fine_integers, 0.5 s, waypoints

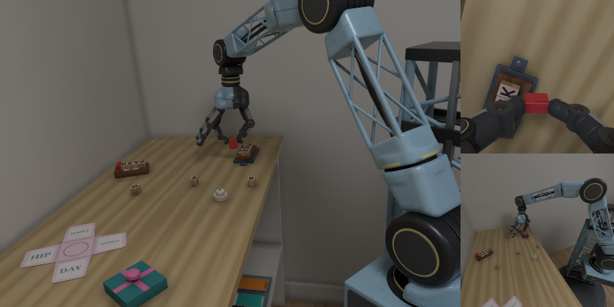R 5 -709 90, 4 -3 -100, 87 -50 5, 23, tips 0 -25 175, 30 110 169, 0 22 177, -30 110 169. Base. Camera 706 290 496, -53 -77 -35, -80 59 -9
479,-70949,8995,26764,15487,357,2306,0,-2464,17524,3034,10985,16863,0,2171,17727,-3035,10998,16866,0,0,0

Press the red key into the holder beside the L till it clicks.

-8698,-74124,8271,28871,10983,206,805,0,-1715,17313,3034,9883,17429,0,1010,17318,-3034,9853,17536,2,0,2
